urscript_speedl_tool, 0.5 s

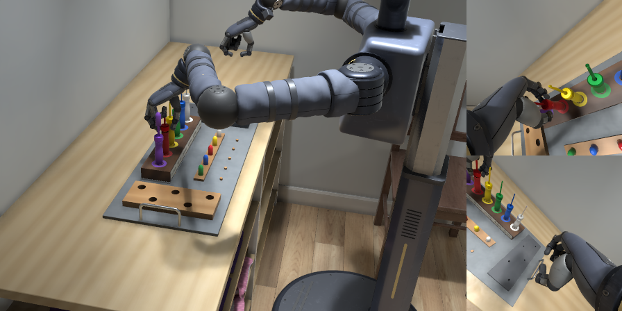R 40 627 1745, 0 100 0, -100 0 -2, 11, tips 17 28 106, 18 66 108, 6 44 74, -10 40 66, -21 39 59. L -157 714 1399, 9 99 -13, 99 -9 -5, 25, tips 15 -27 124, 24 -67 125, 6 -67 125, -10 -42 61, -22 -40 56. Base. Camera 854, 2 50 87, 100 -5 0

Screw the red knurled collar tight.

speedl(in_tool([0.000, 0.000, 0.000, 0.00, 0.00, 0.00]), a=5) # right
rq_move(224) # right
set_thumb([0.000, 0.000, 0.000]) # right
set_index([0.000, 0.000, 0.000]) # right
set_middle([0.000, 0.000, 0.000]) # right
set_ring([0.000, 0.000, 0.000]) # right
set_little([0.000, 0.000, 0.000]) # right
speedl(in_tool([0.000, 0.000, -0.002, -0.02, 0.00, -0.12]), a=5) # left
rq_move(189) # left
set_thumb([0.000, 0.000, 0.000]) # left
set_index([0.000, 0.000, 0.000]) # left
set_middle([0.000, 0.000, 0.000]) # left
set_ring([0.000, 0.000, 0.003]) # left
set_little([0.001, 0.000, 0.006]) # left
set_base([0.000, 0.000, 0.000])
